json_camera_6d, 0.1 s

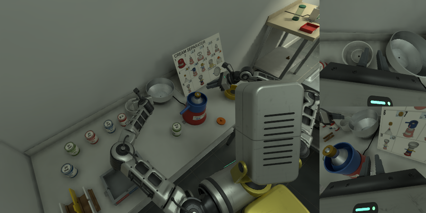R 293 -124 983, -71 20 68, 35 -73 58, 14. L -121 -47 1024, -26 -26 93, 94 -30 18, 24. Base. Camera 873, -6 -63 -78
{"right": {"position": [0.293, -0.124, 0.983], "rotation": [-0.616, -0.648, -0.448, 0.349, -0.734, 0.582], "gripper": 0.014}, "left": {"position": [-0.121, -0.047, 1.024], "rotation": [-0.237, -0.918, -0.318, 0.935, -0.304, 0.180], "gripper": 0.024}, "base": [0.000, 0.000, 0.000]}

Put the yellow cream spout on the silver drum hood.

{"right": {"position": [0.315, -0.125, 0.994], "rotation": [-0.574, -0.717, -0.396, 0.491, -0.688, 0.535], "gripper": 0.014}, "left": {"position": [-0.118, -0.053, 1.032], "rotation": [-0.244, -0.916, -0.320, 0.931, -0.313, 0.187], "gripper": 0.024}, "base": [0.000, 0.000, 0.000]}
